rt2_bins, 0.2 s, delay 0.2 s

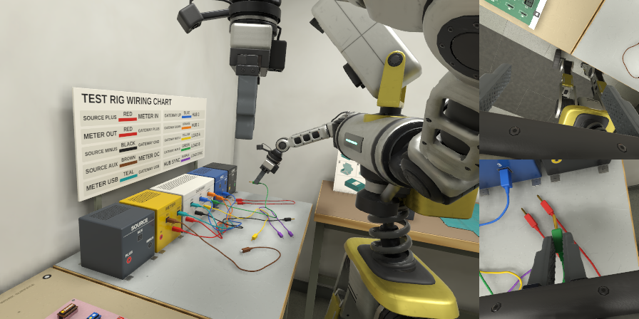R 308 -602 106, 49 -11 -87, -21 -98 0, 11. L 344 242 422, 0 0 -100, 0 -100 0, 110. Base. Camera 329 635 453, 5 -98 -20, -100 -7 6

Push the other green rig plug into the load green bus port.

0 142 103 116 127 127 126 255 128 128 128 128 128 128 0 128 128 128
